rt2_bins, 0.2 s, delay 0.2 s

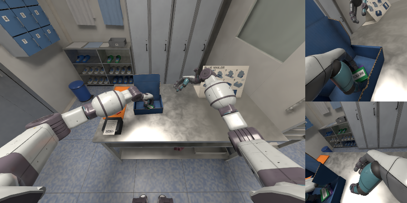R 800 -210 961, -25 70 -67, 96 8 -27, 46, tips 21 24 153, 30 91 155, 6 91 154. L 707 30 836, -3 -6 -100, -83 55 0, 45, tips 21 -25 153, 30 -90 154, 5 -91 154. Base. Head 0 48. Camera 127 0 1532, 67 0 -74, 0 -100 0

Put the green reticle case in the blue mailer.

0 128 128 128 128 128 128 155 128 128 128 128 128 128 128 128 128 128 128 128 128 128 128 151 128 129 128 128 127 128 128 128 128 128 128 128 128 128
